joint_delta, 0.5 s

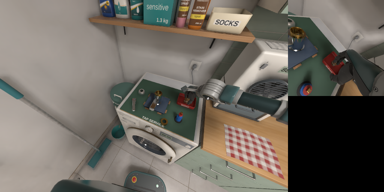R joints 99 57 -112 111 -126 54 -115, 570 -184 129, 2 0 -100, 100 8 2, 39, tips 15 20 124, 23 74 126, 6 74 125, -10 40 66, -22 39 59. Torso joints 743. Base. Head 12 48. Camera 130 11 602, 65 14 -75, 20 -98 0

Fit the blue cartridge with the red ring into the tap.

R492528485658418578620500t500500500i500500500m500500500r500500500l500500500 B500500500
